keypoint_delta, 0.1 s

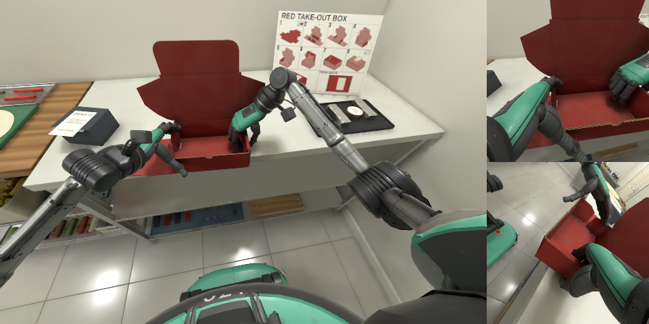R 16 404 384, 6 100 2, -98 6 -19, 20, tips 17 30 123, 21 66 125, 4 65 124, -12 67 121, -27 69 109. L -166 372 324, 55 78 30, 29 16 -94, 96, tips 15 33 109, 21 -126 110, 5 -125 112, -13 -127 107, -30 -122 87. Base. Head -11 46. Camera 429, 2 79 61, 100 -2 0

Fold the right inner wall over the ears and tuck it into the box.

R503485500498502499488500497t499496501i500501500m500502501r500500500l500501500 L499503502503497496504501497t501500500i500500500m482495496r519512503l500499499 B500500500 E499500
